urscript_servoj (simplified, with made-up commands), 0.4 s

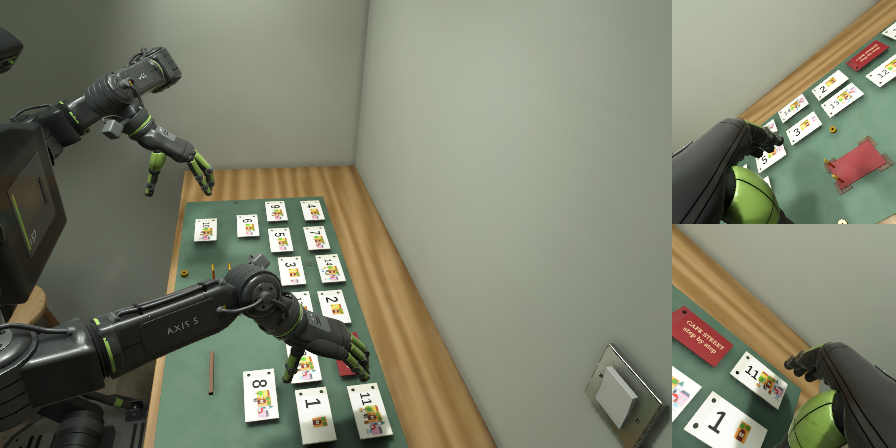R joints 101 59 -102 87 75 -54 31, 600 -351 960, 3 -3 -100, 100 5 3, 96, tips 15 -12 123, 21 106 124, 4 106 125, -13 107 122, -28 104 102. L joints 114 29 -78 129 84 -101 98, 357 53 1085, 0 0 -100, -100 0 0, 96, tips 15 12 123, 21 -106 124, 4 -106 125, -13 -107 122, -28 -104 102. Torso joints 374. Base. Camera 482 -882 1587, 19 82 -53, 98 -19 6
right: servoj([1.7609, 1.0262, -1.7766, 1.5151, 1.3123, -0.9421, 0.5340])
right: rq_move(0)
right: set_thumb([0.015, -0.012, 0.123])
right: set_index([0.021, 0.106, 0.124])
right: set_middle([0.004, 0.106, 0.125])
right: set_ring([-0.013, 0.107, 0.122])
right: set_little([-0.028, 0.104, 0.102])
left: servoj([1.9850, 0.5096, -1.3695, 2.2549, 1.4682, -1.7654, 1.7153])
left: rq_move(0)
left: set_thumb([0.015, 0.012, 0.123])
left: set_index([0.021, -0.106, 0.124])
left: set_middle([0.004, -0.106, 0.125])
left: set_ring([-0.013, -0.107, 0.122])
left: set_little([-0.028, -0.104, 0.102])
set_torso([0.374])
set_base([0.000, 0.000, 0.0000])

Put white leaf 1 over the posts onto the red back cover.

right: servoj([1.7902, 1.0164, -1.8097, 1.5054, 1.3508, -0.9689, 0.5712])
left: servoj([1.9880, 0.5093, -1.3665, 2.2515, 1.4716, -1.7667, 1.7127])
set_torso([0.373])
set_base([0.000, 0.000, 0.0001])
